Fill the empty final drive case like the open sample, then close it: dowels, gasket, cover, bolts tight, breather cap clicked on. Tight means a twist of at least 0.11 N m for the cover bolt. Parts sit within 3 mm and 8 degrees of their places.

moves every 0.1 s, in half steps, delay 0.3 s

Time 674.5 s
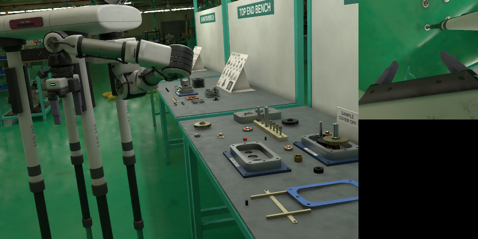C514 R408562531500600500525500597110e495526536

B520491500
B521491500
B512495500
hold
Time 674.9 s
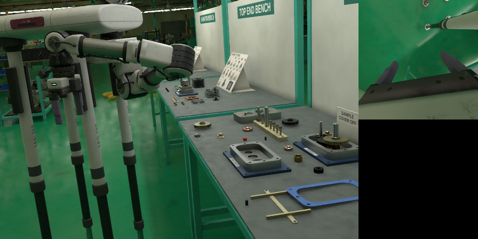C514 R410562529501600500525500597110e497526535

hold
hold
hold
hold
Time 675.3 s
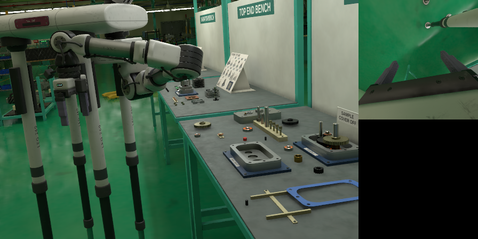C514 R414562526500600500525500597110e502526531

hold
hold
hold
B497502500
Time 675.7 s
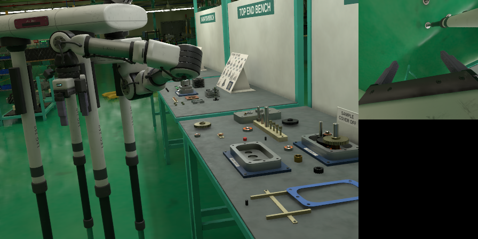C514 R414562526500600500525500597110e502526531

B489507500
B480512500
B478512500
B486508500
hold
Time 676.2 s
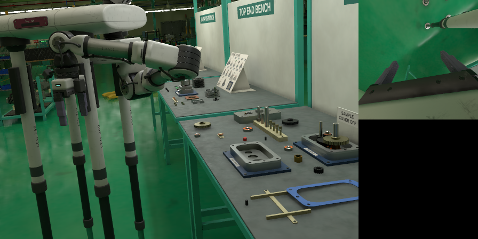C514 R411562529500600500525500597110e498526535

hold
hold
hold
hold
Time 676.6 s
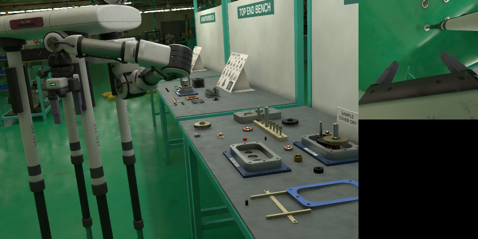C514 R408562533500600500525500597110e495526538

hold
hold
B506497500
B516492500
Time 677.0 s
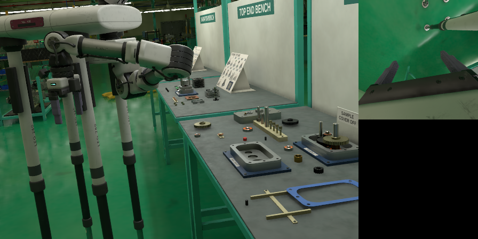C514 R408562532500600500525500597110e495526538

B524488500
B521490500
hold
hold
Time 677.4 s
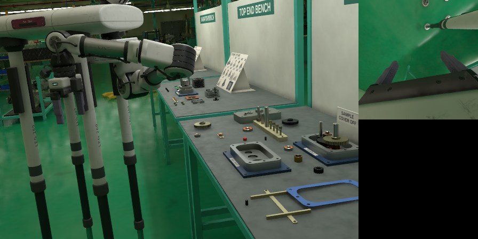C514 R413562528500600500525500597110e500526534

hold
hold
hold
hold
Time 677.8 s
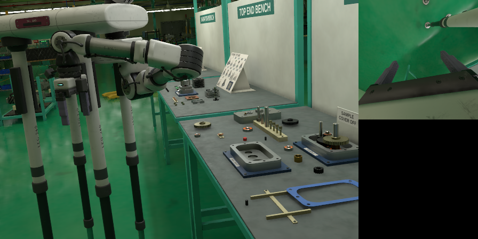C514 R415562527500600500525500597110e502526532

hold
hold
hold
B495502500
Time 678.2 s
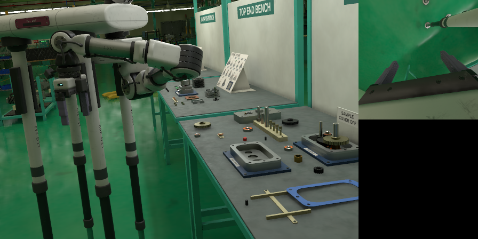C514 R415562527500600500525500597110e502526532

B484506500
B476509500
B478508500
hold
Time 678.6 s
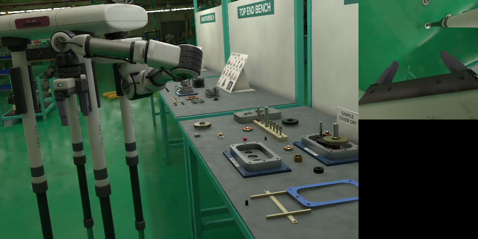C514 R414562527500600500525500597110e502526532

hold
hold
hold
hold
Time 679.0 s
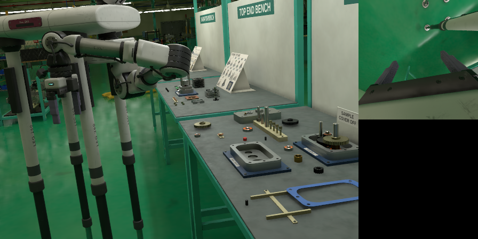C514 R407562532501600500525500597110e494526537

hold
hold
hold
hold
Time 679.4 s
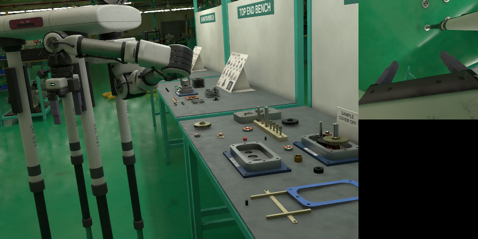C514 R408562532500600500525500597110e495526537

B504498500
B513493500
B520489500
B518489500
hold
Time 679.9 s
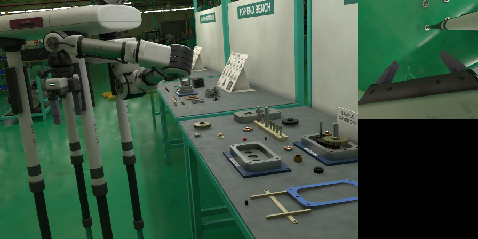C514 R408562531501600500525500597110e497526535

hold
hold
hold
hold
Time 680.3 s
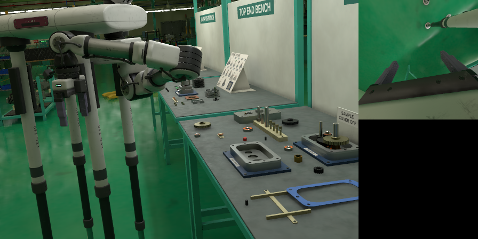C514 R414562525500600500525500597110e501526531

hold
hold
hold
hold
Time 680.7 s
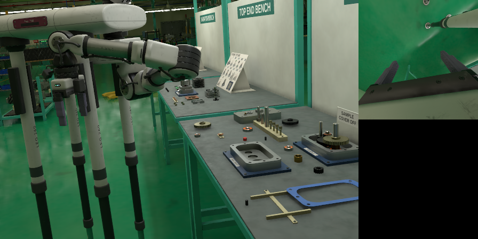C514 R413562526500600500525500597110e500526532

B496503500
B487508500
B481511500
B483510500
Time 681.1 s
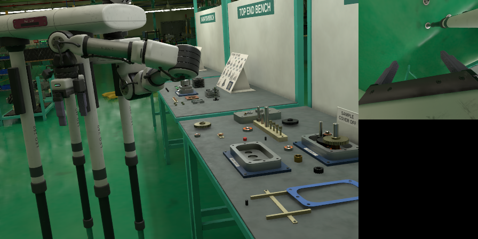C514 R413562526500600500525500597110e500526532

hold
hold
hold
hold
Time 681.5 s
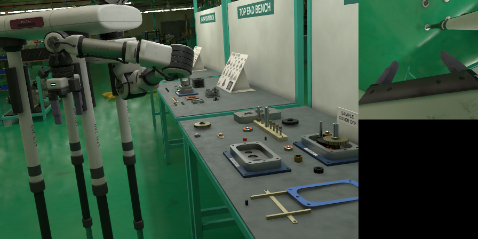C514 R407562532501600500525500597110e495526537

hold
hold
hold
B502499500
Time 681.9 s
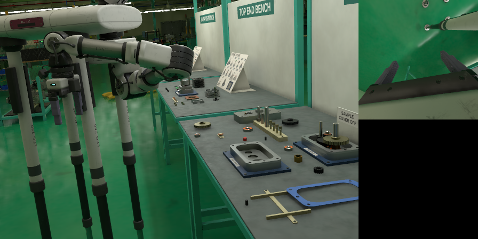C514 R408562532500600500525500597110e495526537

B510495500
B519491500
B521490500
B512494500
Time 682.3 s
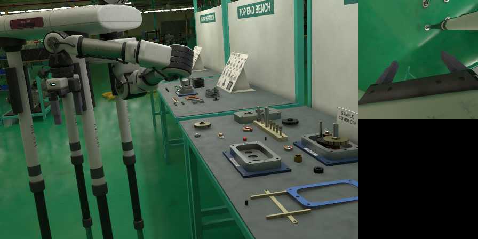C514 R408562531500600500525500597110e495526537

hold
hold
hold
hold
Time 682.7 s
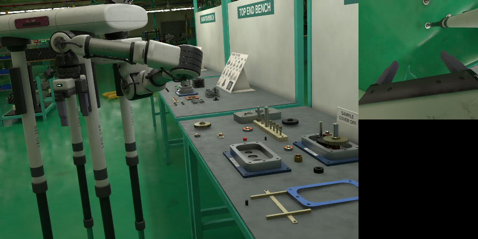C514 R415562526500600500525500597110e501526532

hold
hold
hold
hold
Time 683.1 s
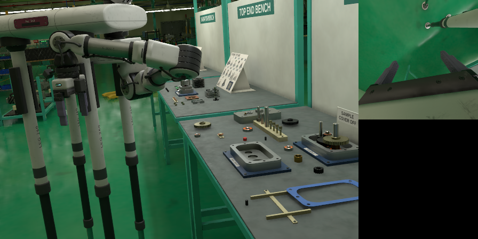C514 R414562526500600500525500597110e501526532

B503498500
B511494500
B520489500
B523487500
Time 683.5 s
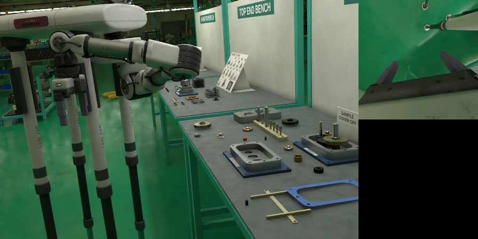C514 R414562526500600500525500597110e501526532

B515491500
hold
hold
hold
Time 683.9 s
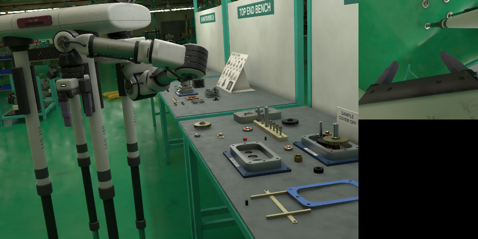C514 R421562520500600500525500597110e508526525

hold
hold
hold
hold
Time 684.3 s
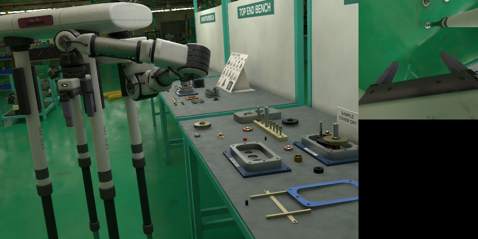C514 R420562520500600500525500597110e508526525

hold
B498501500
B490504500
B481509500
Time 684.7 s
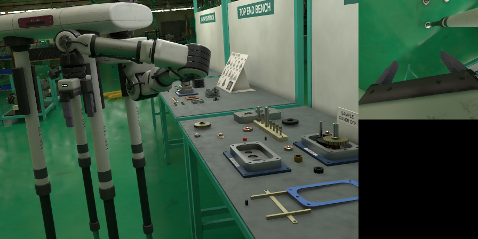C514 R420562520500600500525500597110e508526525

B477511500
B484507500
hold
hold
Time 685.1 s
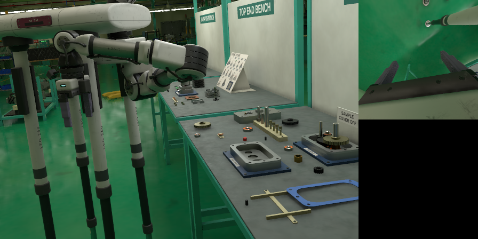C514 R417562522500600500525500597110e504526528

hold
hold
hold
hold
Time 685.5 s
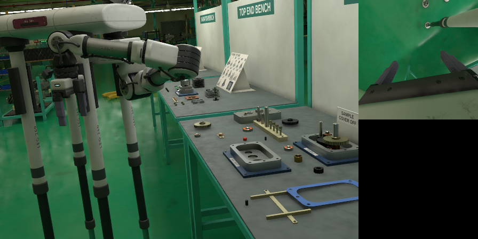C514 R414562525500600500525500597110e501526531

hold
hold
B499501500
B492505500
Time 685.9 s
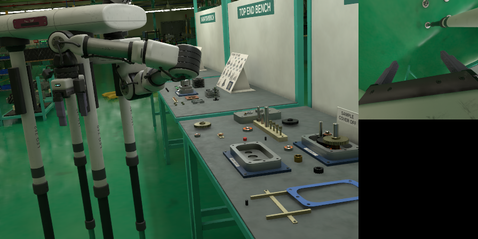C514 R414562525500600500525500597110e501526531

B483510500
B480512500
B486508500
hold
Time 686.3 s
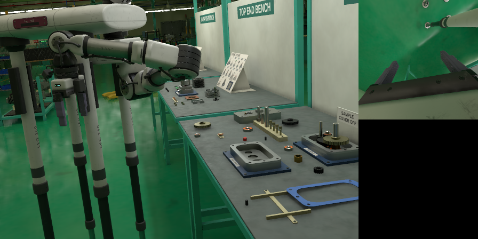C514 R412562527500600500525500597110e498526534

hold
hold
hold
hold
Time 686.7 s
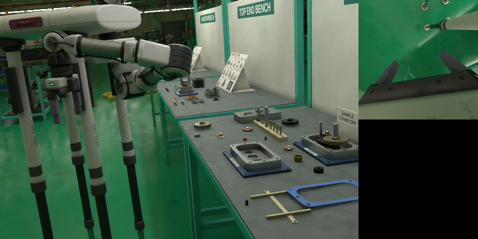C514 R408562531500600500525500597110e495526537

hold
hold
hold
B502499500
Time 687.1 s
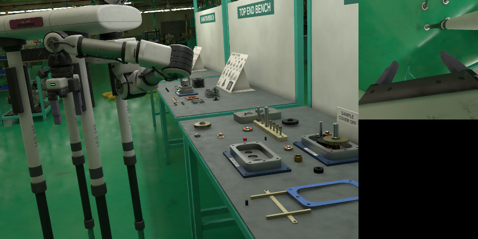C514 R408562531500600500525500597110e495526536

B510496500
B519492500
B522490500
B515493500
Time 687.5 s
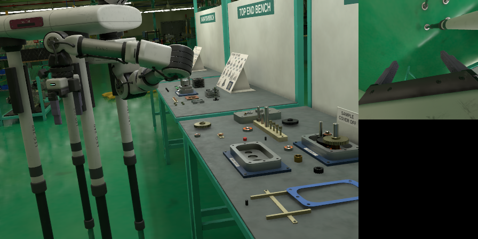C514 R408562531500600500525500597110e496526536

hold
hold
hold
hold
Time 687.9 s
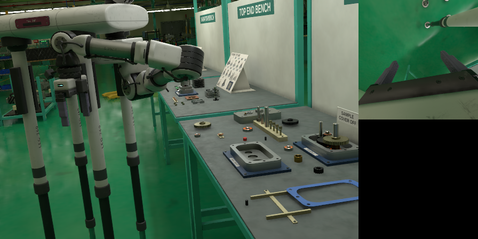C514 R415562525500600500525500597110e502526531

hold
hold
hold
B495502500
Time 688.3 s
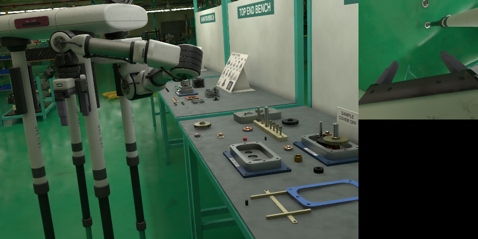C514 R415562526500600500525500597110e502526531

B485505500
B476508500
B478507500
B489504500
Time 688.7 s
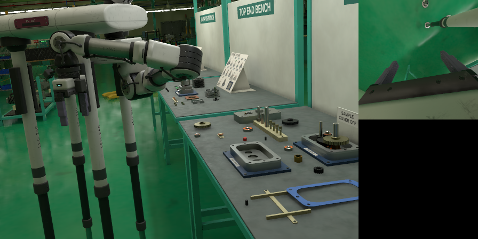C514 R414562526500600500525500597110e501526532

hold
hold
hold
hold
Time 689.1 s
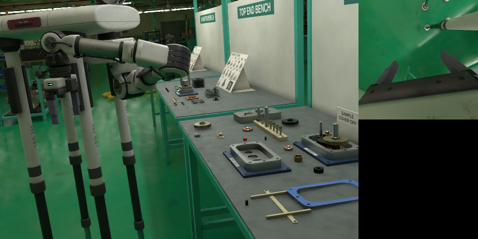C514 R407562531501600500525500597110e494526536

hold
hold
hold
hold
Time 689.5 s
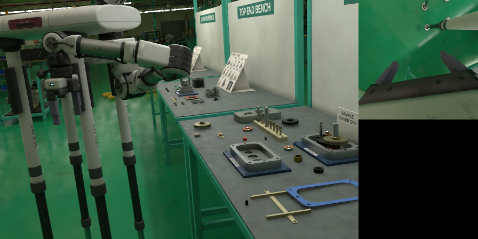C514 R407562531500600500525500597110e495526536

B504498500
B514495500
B522492500
B521493500
hold
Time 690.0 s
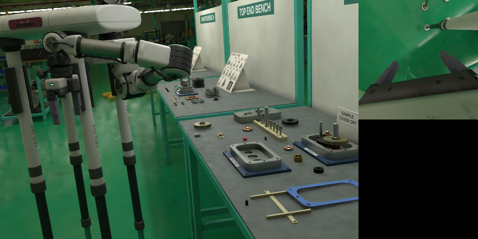C514 R408562530500600500525500597110e495526536

hold
hold
hold
hold
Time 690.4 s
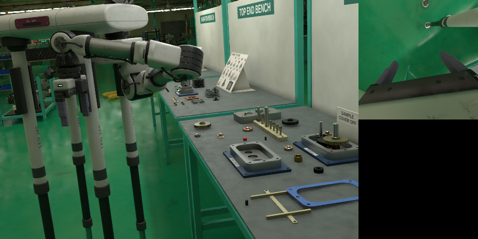C514 R415562526500600500525500597110e502526531

hold
hold
B498501500
B490504500
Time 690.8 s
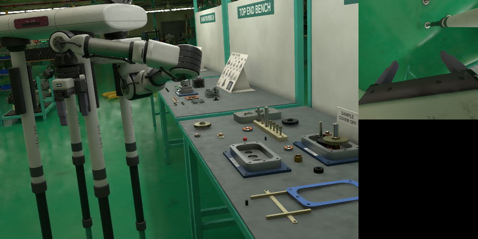C514 R414562526500600500525500597110e501526532

B481507500
B477509500
B484506500
hold
